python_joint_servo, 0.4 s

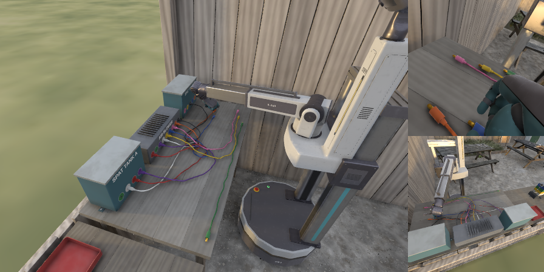R joints 21 84 255 -26 -109 164, 634 -336 65, 7 -32 -95, -100 3 -8, 11, tips 17 27 104, 18 69 105, 6 36 87, -8 31 78, -18 32 70. Torso joints 662. Base. Camera 410 1046 902, 15 -77 -62, -98 -21 2
arm.servo_j([0.365, 1.458, 0.255, -0.457, -1.909, 2.868])
arm.gripper.move(0.011)
arm.move_thumb(0.017, 0.027, 0.104)
arm.move_index(0.018, 0.069, 0.105)
arm.move_middle(0.006, 0.036, 0.087)
arm.move_ring(-0.008, 0.031, 0.078)
arm.move_little(-0.018, 0.032, 0.070)
torso.move(0.662)
base.move(0.000, 0.000, 0.000)

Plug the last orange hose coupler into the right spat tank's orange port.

arm.servo_j([0.405, 1.427, 0.266, -0.451, -1.892, 2.881])
arm.gripper.move(0.010)
arm.move_index(0.018, 0.068, 0.105)
arm.move_ring(-0.008, 0.031, 0.077)
